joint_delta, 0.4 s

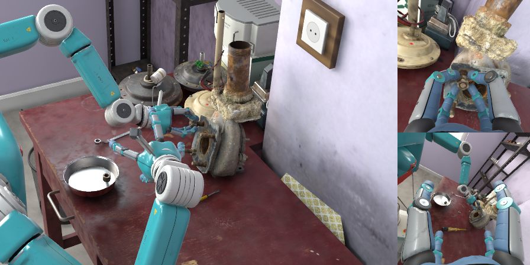R joints 32 54 22 117 -57 85 -102, 372 -269 377, 16 94 -29, 96 -23 -19, 126, tips 0 -73 123, 72 0 123, 0 72 123, -72 0 123. L joints 101 28 -120 87 4 -53 -62, 667 56 126, 93 -23 -29, 21 -32 92, 24, tips 0 19 123, 19 0 124, 0 -18 124, -20 0 123. Torso joints 370. Camera -99 -1242 1227, 41 68 -60, 87 -49 5

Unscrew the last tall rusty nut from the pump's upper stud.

L494501508500499493507482t500498500i497500499m500502499r509500499
